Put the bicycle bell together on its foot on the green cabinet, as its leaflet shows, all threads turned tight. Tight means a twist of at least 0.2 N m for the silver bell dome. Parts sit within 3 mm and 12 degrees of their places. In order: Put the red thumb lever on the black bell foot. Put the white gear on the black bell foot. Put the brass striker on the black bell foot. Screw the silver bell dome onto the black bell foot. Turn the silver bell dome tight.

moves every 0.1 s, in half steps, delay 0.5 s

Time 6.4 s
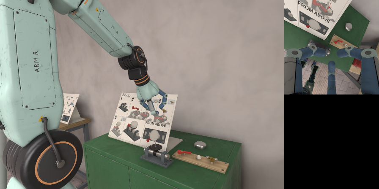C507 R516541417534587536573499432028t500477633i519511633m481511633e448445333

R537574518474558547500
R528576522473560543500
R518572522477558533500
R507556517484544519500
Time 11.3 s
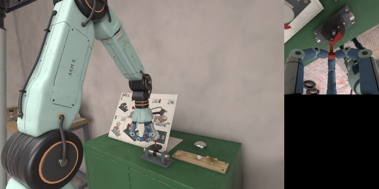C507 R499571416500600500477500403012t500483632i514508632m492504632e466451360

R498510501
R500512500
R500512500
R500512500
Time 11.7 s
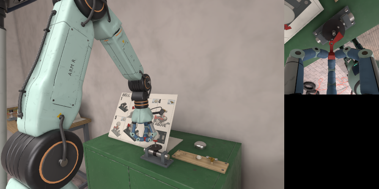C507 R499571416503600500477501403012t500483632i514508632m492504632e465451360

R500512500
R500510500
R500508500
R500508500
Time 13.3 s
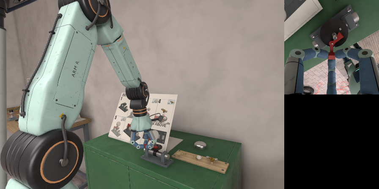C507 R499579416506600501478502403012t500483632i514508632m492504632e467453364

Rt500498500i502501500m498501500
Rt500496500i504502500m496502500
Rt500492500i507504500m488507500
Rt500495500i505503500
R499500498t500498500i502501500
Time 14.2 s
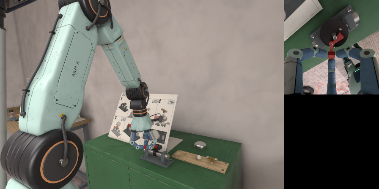C507 R499579416506600501478503403021t500479632i518510632m488507632e467453364

R503464501
R514464500503500498500t500503500i498498499m503498499
R530472498510496493500t500500501i500500501m500499500
R564486495522488482500t500503499i497498498m503498498
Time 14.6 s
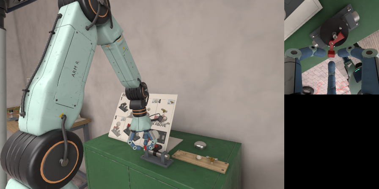C507 R499578416506600501478503403030t500477632i520512632m480512632e467453364

R596498492533480470500t500499500i500500501m500500501
R619506489528476466500t500502499i497498499m503499499
R629514489517476469500t500504498i494497497m506497497
R634522493501476480500t500507497i492495495m508495495
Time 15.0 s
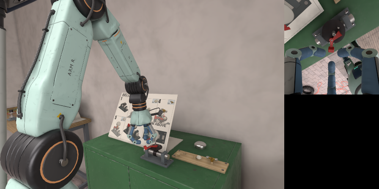C507 R500572416507600502478504403029t500477632i519511632m480511632e465451359

R635530495485476493500t500499502i502501502m498501502
R626542496472476512500
R610550497462478529500t500496502
R577552498463482535500
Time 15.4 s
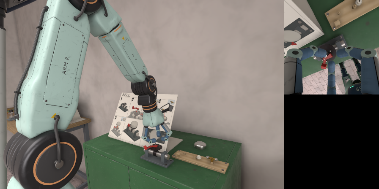C507 R518570415522595522493524403026t500478632i518510632m482510632e465449355

R542546501473486528500i501501500m499501500
R513526501486492515500
hold
R497500499500500500500
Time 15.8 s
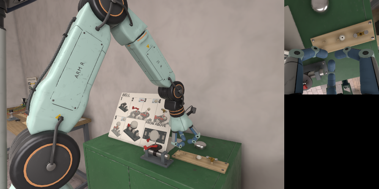C507 R549578413518597516513514402023t500480633i517509632m483509632e488462367

hold
hold
R500506500
R497514499
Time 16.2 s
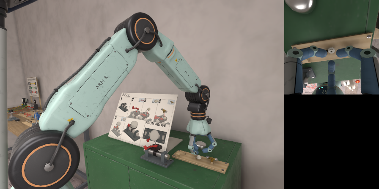C507 R556585413500600500520500402026t500479632i518510633m482510633e499472373

R497520499
R498524501
R500522500
R500516500t500505500i496497500m504498500
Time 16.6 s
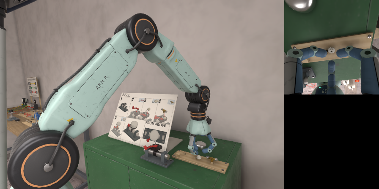C507 R556585413500600500520500402026t500479632i518510633m482511633e499472373

R500508500
Rt500505500i496498500m504497500
Rt500504500i495498500m504497500
Rt500503500i496498500m504497500
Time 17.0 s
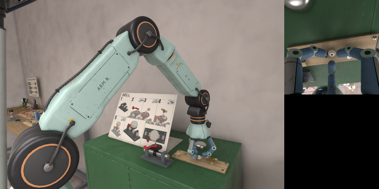C507 R556590413500600500520500402026t500479632i518510633m482511633e500473374

Rt500503500i496497500m504498500
R500502500t500500499i498499498m502499498
Rt500502497i496498496m504498496
hold
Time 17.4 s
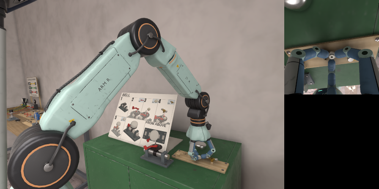C507 R556591413500600500520500402016t500484632i514508633m486508633e501474375

Rt500503498
R500498500i497498498m503498498
R500486500
R498468501500502500500
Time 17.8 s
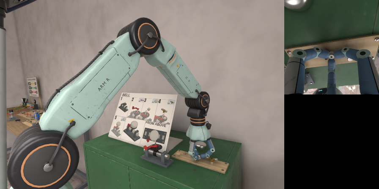C507 R556591413500600500520500402013t500485633i512507633m488507633e500474375

R487442502500504500500
R468420503500504500500
R436414505500506500500
R406424509500506500500
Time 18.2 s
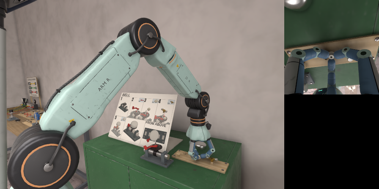C507 R556591413500600500520500402013t500485632i512507632m488507632e500474375

R384440512501506502500
R377462512499508503500
R383484510499508503500
R400500510498506501500
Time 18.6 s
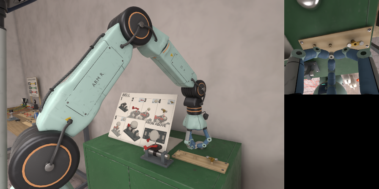C507 R551577413501600500518500402013t500485632i512507632m488507632e494468371

R436510505
R466514504501502502500
R488514501
R498512501
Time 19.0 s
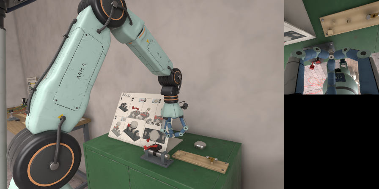C507 R524566416501600501512501401013t500485632i512507632m488507632e475455364

hold
hold
hold
R500502500i497497498m503497498
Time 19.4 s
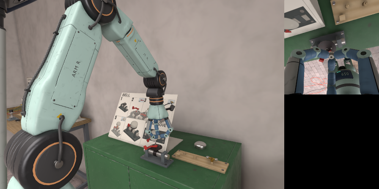C507 R514568417501600501510500400013t500485632i512507632m488507632e471453363

R500506500498500501500
R500510500
R500510500
R500510500
R500512500
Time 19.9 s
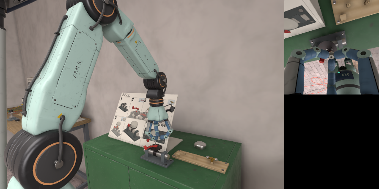C507 R514570417500600501510501400013t500485632i512507632m488507632e472454364

R500512500
R500512500
R500510500
R500508500
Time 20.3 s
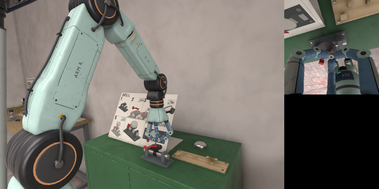C507 R514572417500600500510500400013t500485632i512507632m488507632e473455365

R500506500
R500506500
R500506500
R500508500
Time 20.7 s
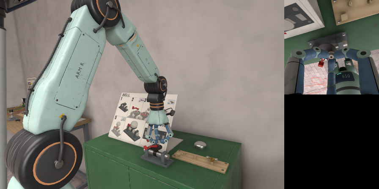C507 R514574417500600500510500400013t500485632i512507632m488507632e474455366

R500510500
R500508500
R500506500
R500506500
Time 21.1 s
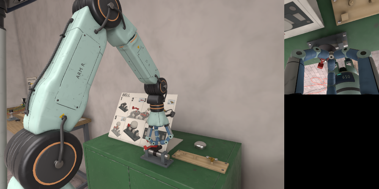C507 R514575417500600500510500400013t500485632i512507632m487506632e474456366

R500506500
hold
hold
hold
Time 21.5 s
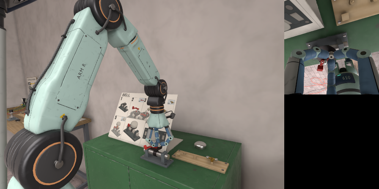C507 R514577417500600500510500400013t500485632i512507632m487506632e475456367

hold
hold
Ri498498499m502498499
Rt500501500i499499500m501499500
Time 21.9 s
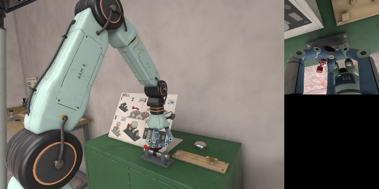C507 R514578417500600500510500400013t500485632i513506632m487506632e475456368

Rt500499500i501501500m499501500
Rt500496500i503502500m497502500
Rt500494500i505503500m495503500
R500498500i504503500m496503500
R500484500m497503500
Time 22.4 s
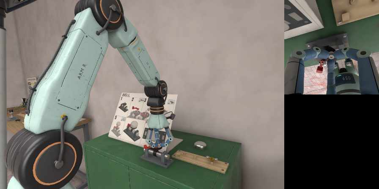C507 R514578417500600500510500400013t500485632i513506632m487506632e475456368

R502470499t500502500i500501500m501501500
R503464498500498500500
R512464496503494498500
R535476488513474487500
